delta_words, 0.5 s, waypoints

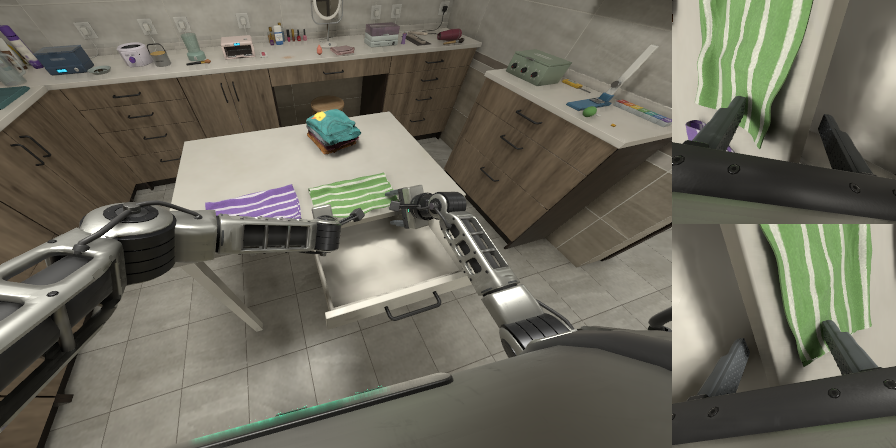R 175 519 469, -35 71 61, -21 -69 69, 80. L -29 519 409, -3 71 70, 20 69 -69, 80. Base. Head -12 52. Camera 1345, 0 79 62, 100 0 0

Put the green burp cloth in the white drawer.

R right 25 down 2 near 11 tipaway 4 ccw 1 tipleft 3 close 7 L right 24 down 2 near 12 tipaway 5 cw 1 close 7 E500500
